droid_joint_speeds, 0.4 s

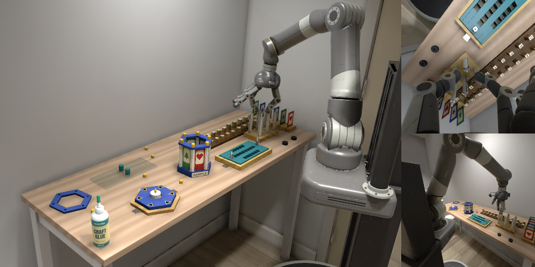R joints 79 19 31 105 -26 67 -81, 382 -396 161, 6 2 -100, 95 30 7, 28, tips 0 -27 176, 30 125 157, 0 24 178, -30 122 160. Torso joints 646. Base. Camera 173 1352 788, 25 -88 -40, -96 -29 4

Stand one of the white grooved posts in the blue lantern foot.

[-0.01, 0.03, -0.01, 0.03, 0.00, -0.07, 0.04, 0.82, 0.000, 0.000, 0.000, 0.000, 0.000, 0.000, 0.000, 0.000, 0.000, 0.000, 0.000, 0.000, 0.000, 0.000, 0.000, 0.000]
